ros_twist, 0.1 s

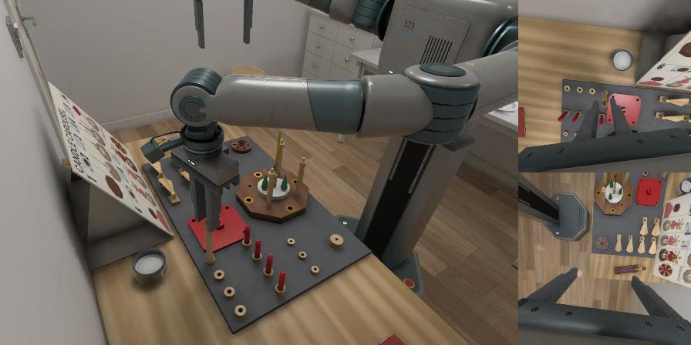R 525 -360 344, 0 0 -100, 100 -6 0, 128. L 788 84 153, 0 0 -100, 27 -96 0, 26. Base. Camera 952 495 622, -44 -65 -62, -85 52 6

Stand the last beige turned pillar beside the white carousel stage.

right_twist: {linear: {x: 0.000, y: 0.000, z: 0.000}, angular: {x: 0.00, y: 0.00, z: 0.00}}
right_gripper: {position: 0.128}
left_twist: {linear: {x: -0.001, y: 0.002, z: -0.004}, angular: {x: 0.00, y: 0.00, z: 0.00}}
left_gripper: {position: 0.000}
cmd_vel: {linear: {x: 0.000, y: 0.000}, angular: {z: 0.00}}
